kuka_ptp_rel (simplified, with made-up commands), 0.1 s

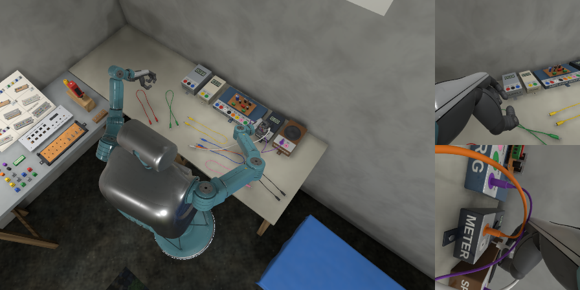R joints 69 30 -93 71 -2 -74 41, 641 -336 91, 23 -84 -49, 97 22 9, 0, tips 18 35 106, 19 56 108, 6 45 62. L joints 41 33 13 94 58 -99 13, 523 356 265, -1 -50 -87, -100 2 0, 9, tips 17 -30 106, 18 -64 108, 6 -43 74. Torso joints 375. Base. Camera -187 -461 1527, 38 22 -90, 45 -89 -3

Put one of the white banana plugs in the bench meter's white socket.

R: PTP_REL {A1 -0.43, A2 -0.25, A3 -1.25, A4 -0.26, A5 -1.72, A6 -0.32, A7 -0.45}
R: GRIP(0.0)
L: PTP_REL {A1 -0.01, A2 0.00, A3 0.00, A4 0.05, A5 0.00, A6 -0.02, A7 0.03}
L: GRIP(9.3)
